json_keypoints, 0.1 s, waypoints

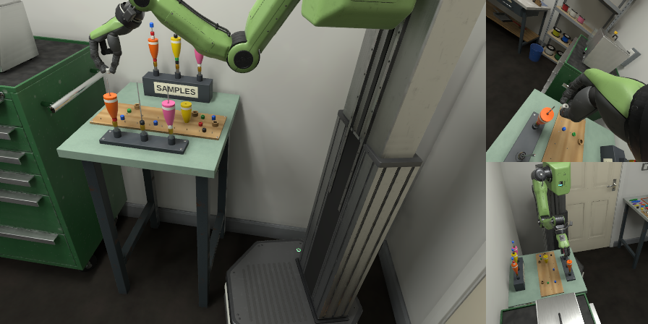R 591 -220 214, 6 4 -100, 96 -28 4, 7, tips 15 36 124, 24 58 125, 6 58 125, -10 41 61. Base. Camera 360 676 548, -14 -80 -59, -99 13 7
{"arm": {"points": [584.2, -225.0, 333.9, 578.0, -216.6, 213.5, 604.1, -224.1, 214.7], "thumb": [15.1, 35.9, 124.2], "index": [24.1, 57.7, 124.7], "middle": [5.8, 58.3, 125.0], "ring": [-9.9, 40.6, 61.1]}, "base": [0.0, 0.0, 0.000]}

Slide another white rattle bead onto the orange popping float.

{"arm": {"points": [588.9, -207.6, 329.9, 585.3, -202.7, 209.7, 604.9, -206.8, 210.6], "thumb": [15.1, 40.6, 122.9], "index": [23.8, 56.2, 124.3], "middle": [6.6, 55.8, 123.7], "ring": [-9.9, 40.6, 61.0]}, "base": [-0.7, 0.0, 0.000]}
